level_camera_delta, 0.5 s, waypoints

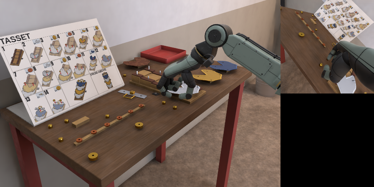R 120 441 872, 0 100 0, -93 0 36, 12, tips 22 34 129, 23 78 130, 8 52 90, -13 48 79. Base. Camera 1277, 0 43 90, 100 1 0

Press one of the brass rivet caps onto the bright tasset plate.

R498508496500501500500t500499500i500499500m501500500r500500500
